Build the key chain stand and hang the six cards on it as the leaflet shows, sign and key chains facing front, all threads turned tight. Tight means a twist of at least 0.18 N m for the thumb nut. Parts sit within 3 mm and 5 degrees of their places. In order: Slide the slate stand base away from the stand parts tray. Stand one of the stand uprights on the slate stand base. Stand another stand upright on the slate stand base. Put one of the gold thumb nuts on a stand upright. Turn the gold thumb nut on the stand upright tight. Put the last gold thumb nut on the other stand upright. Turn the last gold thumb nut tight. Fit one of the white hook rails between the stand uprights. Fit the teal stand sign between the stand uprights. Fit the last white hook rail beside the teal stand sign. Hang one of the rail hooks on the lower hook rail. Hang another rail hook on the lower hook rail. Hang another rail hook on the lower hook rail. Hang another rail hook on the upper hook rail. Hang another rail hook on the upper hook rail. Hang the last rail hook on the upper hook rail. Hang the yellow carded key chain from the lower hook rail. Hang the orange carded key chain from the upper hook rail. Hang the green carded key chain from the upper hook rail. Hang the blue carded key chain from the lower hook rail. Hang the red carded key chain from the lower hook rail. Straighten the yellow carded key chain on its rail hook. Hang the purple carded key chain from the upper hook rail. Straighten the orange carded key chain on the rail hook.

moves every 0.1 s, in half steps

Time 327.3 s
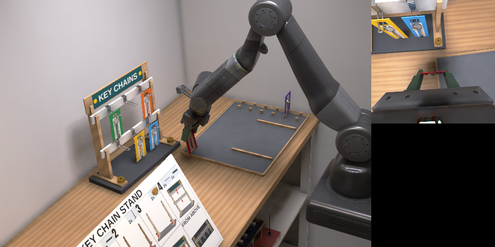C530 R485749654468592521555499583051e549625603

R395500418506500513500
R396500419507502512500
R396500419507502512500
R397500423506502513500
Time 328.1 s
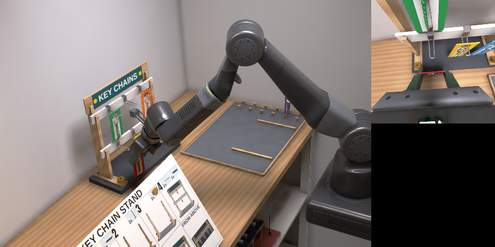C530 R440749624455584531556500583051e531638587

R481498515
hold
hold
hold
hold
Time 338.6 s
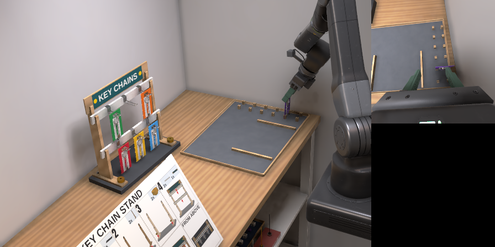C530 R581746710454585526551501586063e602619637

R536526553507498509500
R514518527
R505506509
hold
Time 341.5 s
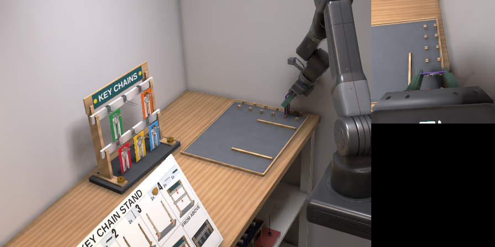C530 R580757717452583529552500586051e602628649

R500498497501500502490
hold
hold
hold
hold
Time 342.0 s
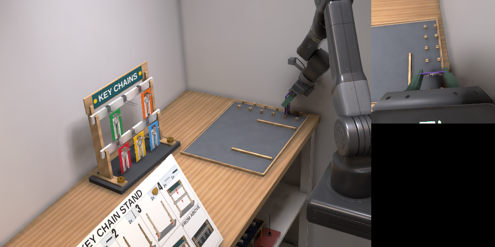C530 R580757717452583529552500586051e603628650

R499492498
R499480498
R498464497
R495450494
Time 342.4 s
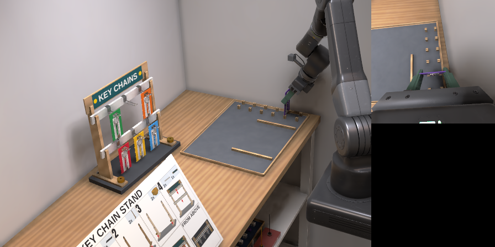C530 R579752717452583529552500586051e603626647

R474448483
R448454467
R418464450
R400470441500502500500
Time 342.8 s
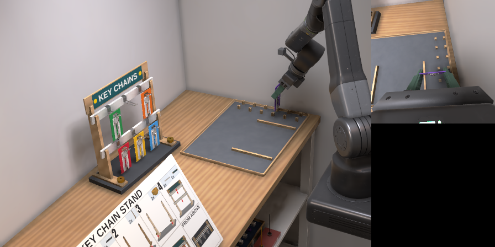C530 R566743709452583529552500585051e598620637

R394474436
R394476433500502500500
R395476435
R394474436
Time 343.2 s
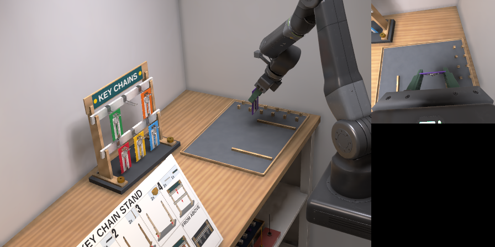C530 R547739698453583530554500584051e588615625

R393474434500500500500
R394476433500502500500
R393476434
R394474436498502501500
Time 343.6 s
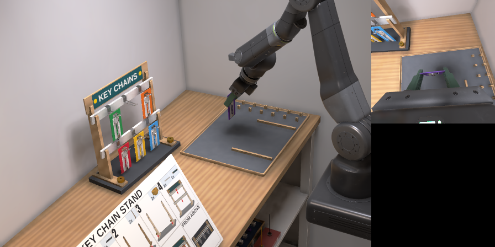C530 R521733683454583530554499584051e579613613

R394474436
R394474436
R395476435
R395476435500502503500
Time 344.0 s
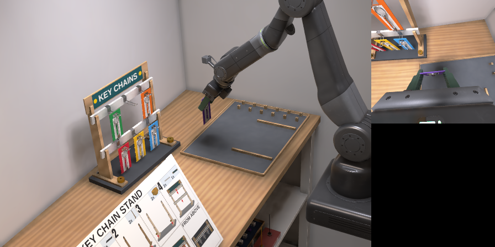C530 R498728669454584530555500584051e571613605

R394476436
R394474436500502500500
R395474435500502500500
R395476435
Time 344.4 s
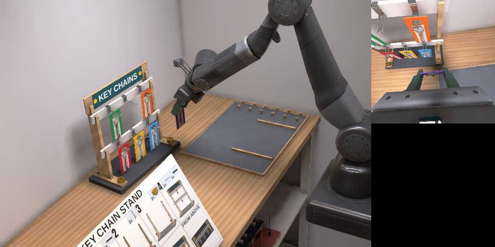C530 R478724657455584531556499583051e563616599

R395476438500502503500
R396476439
R403478451
R416482467498500501500
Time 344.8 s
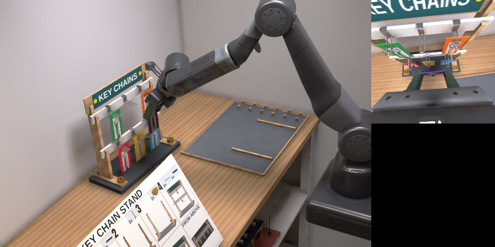C530 R453719644455583532557500582051e553621594

R437488491
R461494508500500500500
R483498511
hold
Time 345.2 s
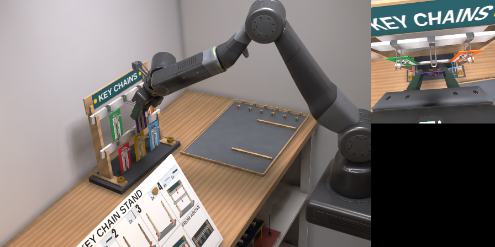C530 R445718645455584532557500582051e546625594

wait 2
R503498500
hold
R504498502
R505498503
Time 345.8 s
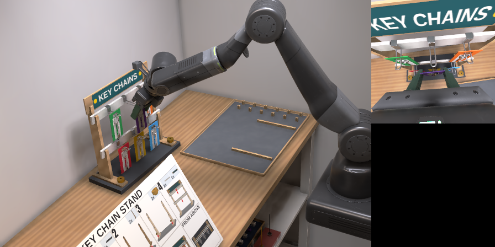C530 R446718645455583532557500582051e547625594

hold
hold
hold
R500494503500502500500
R496492508501504502500
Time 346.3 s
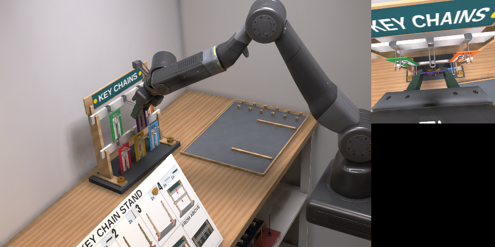C530 R446717646455583532558500581051e547625594

R491492512501504502500
R486494514
R481496515500502500500
R481498515
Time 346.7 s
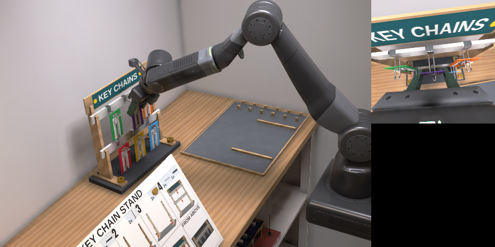C530 R442717649456583533560500580051e544627595

R481498515
R483500514
R487502510
R495504507
